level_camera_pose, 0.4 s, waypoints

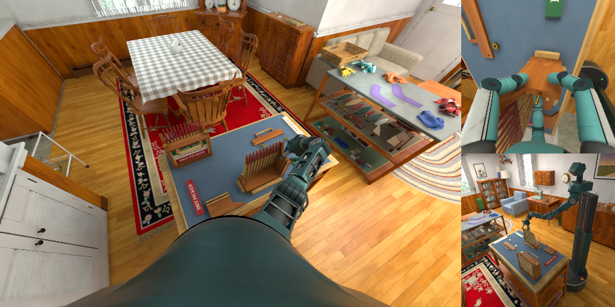R 297 694 492, -19 96 19, -3 18 -98, 39, tips 0 -27 152, 24 14 152, -24 14 152. Base. Camera 1726, 0 81 59, 100 0 0
R574673373481596519497518402039t500500500i500500500m500500500 B500500500

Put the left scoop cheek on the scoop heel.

R575659369480596520500520402063t500485500i512507500m488507500
